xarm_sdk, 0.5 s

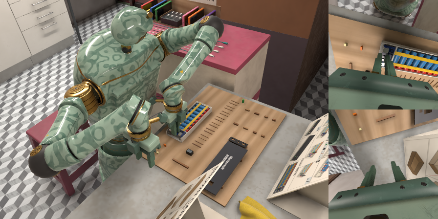R 468 -278 139, 0 0 -100, 100 -2 -1, 44. L 414 -50 43, 1 0 -100, 1 100 0, 10. Base. Camera 916 -653 851, -51 55 -66, 78 62 -8
right.set_servo_cartesian([468.5, -278.3, 139.4, -179.7, -0.3, 88.8])
right.set_gripper_position(340)
left.set_servo_cartesian([413.6, -50.4, 43.4, -180.0, 0.4, 179.7])
left.set_gripper_position(75)
base.move(0.0, 0.0, 0.0)

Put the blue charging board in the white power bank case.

right.set_servo_cartesian([468.5, -278.3, 139.3, -179.7, -0.3, 88.8])
left.set_servo_cartesian([413.5, -50.7, 28.6, -179.7, 0.7, 179.7])
left.set_gripper_position(0)
base.move(0.1, -0.1, 0.0)
